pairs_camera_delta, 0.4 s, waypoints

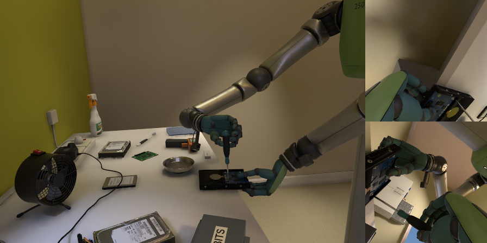R 126 61 714, -2 33 -94, 100 -5 -4, 13, tips 14 30 126, 21 58 124, 4 58 124, -12 66 122, -27 70 109. L 181 183 770, -95 3 30, -5 -100 -5, 10, tips 16 -31 126, 22 -58 124, 5 -55 121, -12 -52 120, -28 -62 109. Camera 373, -4 -97 -24

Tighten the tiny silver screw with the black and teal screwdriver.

R: position x=+0 y=-1 z=+1 rotation rx=+0.1 ry=+0.1 rz=+0.0 grip=-13 thumb thumb_x=+3 thumb_y=+28 thumb_z=-10 index index_x=-1 index_y=-13 index_z=-5 middle middle_x=+1 middle_y=-11 middle_z=-6 ring ring_x=+0 ring_y=+0 ring_z=+1 little little_x=+0 little_y=+0 little_z=+0 | L: position x=+0 y=+2 z=+0 rotation rx=+0.0 ry=+0.0 rz=-0.2 grip=-10 thumb thumb_x=+1 thumb_y=-24 thumb_z=-8 index index_x=+0 index_y=+5 index_z=-2 middle middle_x=+0 middle_y=+6 middle_z=-3 ring ring_x=-2 ring_y=+4 ring_z=-1 little little_x=+0 little_y=-1 little_z=+0
